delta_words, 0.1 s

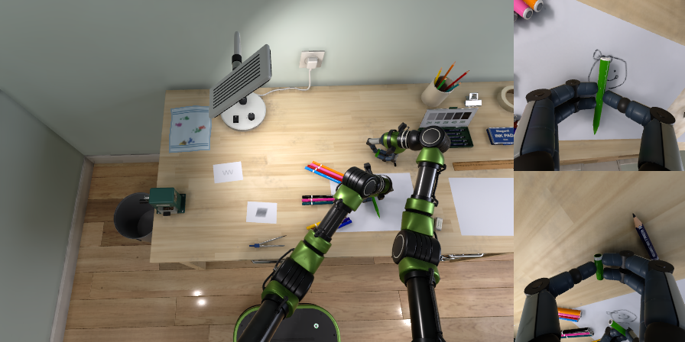R 441 1068 487, -17 98 8, 87 19 -46, 5, tips 0 -12 129, 12 11 130, -12 11 131. L 400 1068 322, 18 98 3, 96 -18 20, 5, tips 0 12 129, 12 -10 129, -12 -10 130. Camera 1076, -1 93 36, 100 1 0

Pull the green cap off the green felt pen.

R left 1 down 7 away 1 tipright 1 close 5t500508496i500493496m500493496 L right 1 down 7 tipaway 0 close 5t500493496i500507496m500506497
